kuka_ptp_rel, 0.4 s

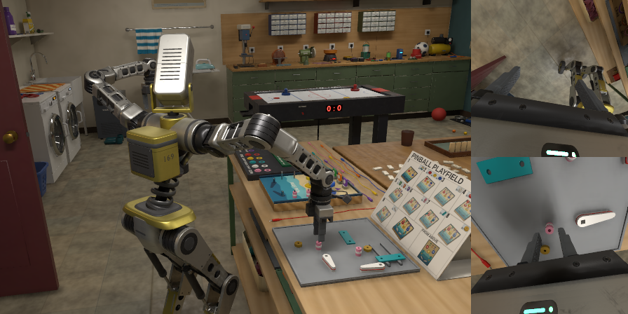R joints 46 122 -87 111 -79 50 26, 159 -557 65, 0 1 -100, -65 -76 -1, 35. L joints 21 124 -7 104 125 -97 8, 294 448 359, 0 0 -100, 0 -100 0, 110. Torso joints 366. Base. Camera -912 -1145 748, 71 63 -32, 65 -76 -3

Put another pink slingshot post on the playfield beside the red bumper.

R: PTP_REL {A1 0.66, A2 0.02, A3 -0.60, A4 0.10, A5 -0.68, A6 -0.14, A7 0.29}
